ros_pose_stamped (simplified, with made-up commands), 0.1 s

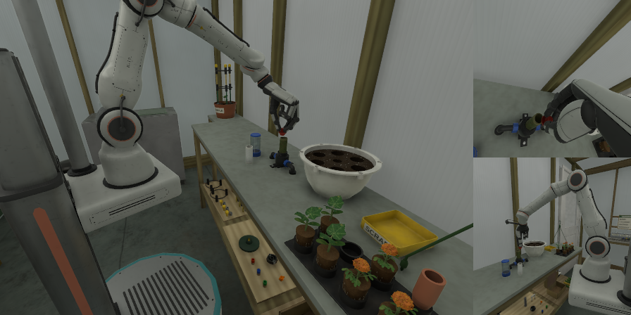R 657 -151 190, -1 0 -100, 64 -77 -1, 6, tips 22 53 176, 34 81 178, 9 80 178, -14 61 80, -31 60 72. Base. Camera -79 -722 455, 59 70 -41, 76 -65 -2
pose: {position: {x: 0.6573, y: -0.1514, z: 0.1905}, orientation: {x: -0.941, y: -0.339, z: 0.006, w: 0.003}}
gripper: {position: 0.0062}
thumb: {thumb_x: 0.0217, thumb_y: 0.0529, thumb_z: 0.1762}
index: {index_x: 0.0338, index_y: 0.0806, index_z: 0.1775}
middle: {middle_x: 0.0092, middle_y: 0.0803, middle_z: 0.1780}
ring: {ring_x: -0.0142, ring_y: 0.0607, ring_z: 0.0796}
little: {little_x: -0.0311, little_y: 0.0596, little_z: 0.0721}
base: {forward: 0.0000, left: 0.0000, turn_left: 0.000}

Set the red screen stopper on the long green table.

pose: {position: {x: 0.6148, y: -0.1604, z: 0.1858}, orientation: {x: -0.951, y: -0.310, z: 0.003, w: -0.002}}
gripper: {position: 0.0000}
thumb: {thumb_x: 0.0218, thumb_y: 0.0621, thumb_z: 0.1733}
index: {index_x: 0.0327, index_y: 0.0758, index_z: 0.1758}
middle: {middle_x: 0.0089, middle_y: 0.0752, middle_z: 0.1759}
ring: {ring_x: -0.0148, ring_y: 0.0607, ring_z: 0.0797}
little: {little_x: -0.0305, little_y: 0.0596, little_z: 0.0720}
base: {forward: -0.0001, left: 0.0001, turn_left: 0.000}
